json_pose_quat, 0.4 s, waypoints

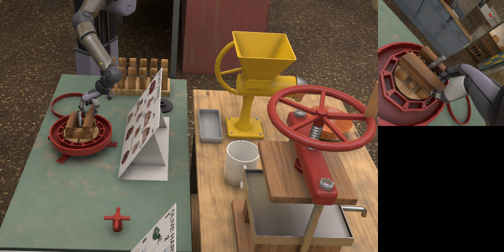R 337 -619 133, 2 -6 -100, -87 -49 1, 21, tips 13 23 104, 20 56 105, 5 56 105, -8 36 47. Base. Camera 1346 -1772 1225, -34 72 -60, 88 47 6
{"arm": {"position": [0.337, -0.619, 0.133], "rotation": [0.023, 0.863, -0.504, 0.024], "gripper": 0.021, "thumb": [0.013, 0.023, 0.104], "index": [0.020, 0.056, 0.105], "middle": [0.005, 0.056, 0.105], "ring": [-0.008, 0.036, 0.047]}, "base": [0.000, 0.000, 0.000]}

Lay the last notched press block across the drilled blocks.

{"arm": {"position": [0.337, -0.619, 0.127], "rotation": [0.025, 0.863, -0.504, 0.027], "gripper": 0.006, "thumb": [0.014, 0.041, 0.098], "index": [0.019, 0.047, 0.102], "middle": [0.004, 0.047, 0.101], "ring": [-0.008, 0.035, 0.047]}}
